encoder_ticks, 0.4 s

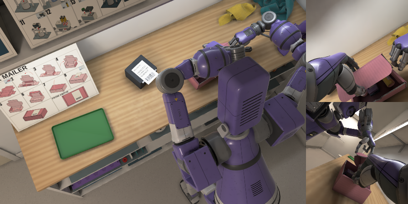R joints 115 72 -88 76 160 -85 -95, 472 -290 89, -2 56 -83, -3 83 56, 0, tips 15 43 124, 23 48 125, 6 49 125, -10 41 61. L joints 145 -4 -89 96 74 -98 105, 460 -149 167, 4 0 -100, -99 -12 -4, 54, tips 15 -11 124, 24 -80 126, 6 -80 125, -10 -40 66. Torso joints 330. Base. Camera -17 425 1367, 32 -18 -93, -47 -89 1
3353,2862,1042,2917,3873,1075,962,0,15,43,124,23,48,125,6,49,125,-10,41,61,3699,2002,1035,3139,2892,932,3241,54,15,-11,124,24,-80,126,6,-80,125,-10,-40,66,330,0,0,2048

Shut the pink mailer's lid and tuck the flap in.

3335,2804,1102,2845,3807,1053,992,0,15,45,123,24,49,125,6,49,124,-10,42,60,3698,2003,1034,3138,2891,934,3241,50,16,-15,124,24,-80,126,6,-80,125,-10,-40,65,330,0,0,2048
